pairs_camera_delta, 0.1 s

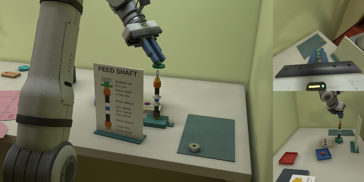R 63 -95 933, 48 82 -30, -77 24 -59, 14. Camera 483, 0 -92 -38

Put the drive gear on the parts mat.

position x=+28 y=+4 z=-13 rotation rx=-0.1 ry=+8.4 rz=+3.2 grip=-5
